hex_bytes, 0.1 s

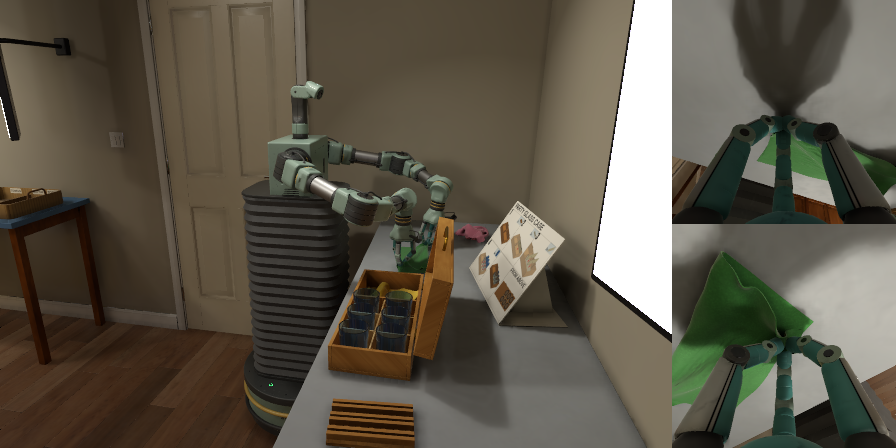R 239 643 1603, 0 100 0, -100 0 -2, 2, tips 0 -8 146, 9 5 147, -6 4 147. L 382 644 1816, -17 99 4, 72 15 -68, 0, tips 0 4 146, 3 -5 147, -10 -7 145. Base. Camera 670, 0 29 96, 100 1 0

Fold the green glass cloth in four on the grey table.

800800800800800800BF28007EF80480F8088167F1809816800800800800800800BDB8008008008008008007EF7F9812800800800
